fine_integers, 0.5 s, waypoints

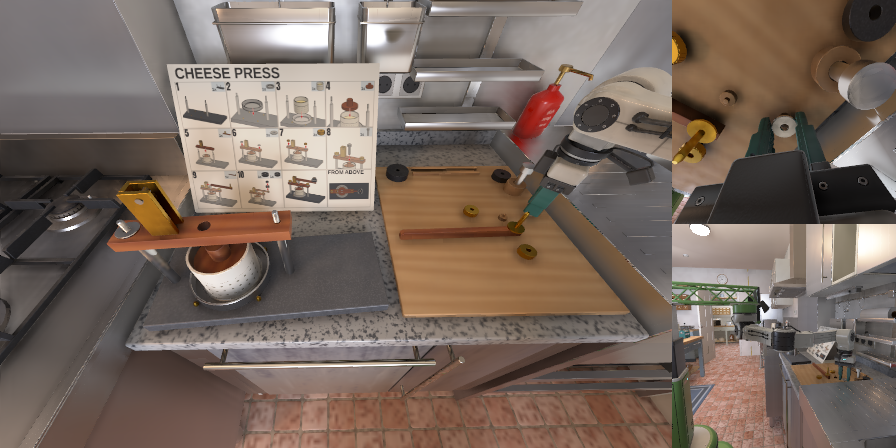R 790 -348 39, 1 -1 -100, 57 -82 1, 29. Base. Head -14 48. Camera 519 176 409, 65 -16 -74, -24 -97 0
78997,-34760,3887,29928,9285,65,2884,0,0,0,-2452,8365

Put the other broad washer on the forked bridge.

78675,-28065,11171,29756,10001,130,1858,0,-1,-4,-2457,8368
